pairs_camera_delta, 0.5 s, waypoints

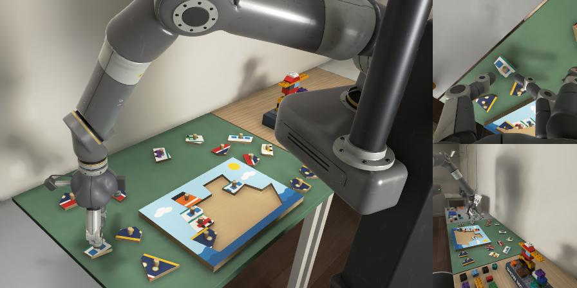R -273 200 1008, -8 85 52, -9 -53 85, 37, tips 0 -31 176, 30 124 157, 0 29 178, -30 124 157. Base. Camera 782, 9 -85 -52

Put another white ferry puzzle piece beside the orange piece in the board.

position x=-4 y=+6 z=+3 rotation rx=+0.0 ry=-1.0 rz=-0.1 thumb thumb_x=+0 thumb_y=-1 thumb_z=+0 index index_x=+0 index_y=-1 index_z=+0 middle middle_x=+0 middle_y=+1 middle_z=+0 ring ring_x=+0 ring_y=+0 ring_z=+0 | base forward=+0 left=+0 turn_left=+0.0
